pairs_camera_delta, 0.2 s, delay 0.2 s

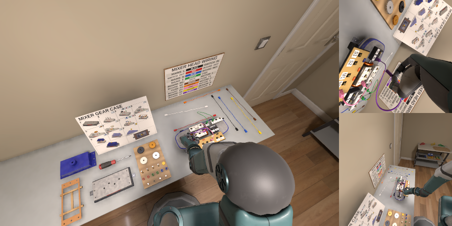R 139 127 766, 55 -33 76, -83 -24 50, 0, tips 18 40 107, 19 51 108, 7 45 62. Base. Head 82 58. Camera 931, 0 -53 -85

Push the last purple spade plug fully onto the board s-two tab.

position x=-61 y=-65 z=+24 rotation rx=-27.4 ry=-1.1 rz=-2.0 thumb thumb_x=+5 thumb_y=+27 thumb_z=-23 index index_x=+7 index_y=-24 index_z=-23 middle middle_x=+0 middle_y=+0 middle_z=-1
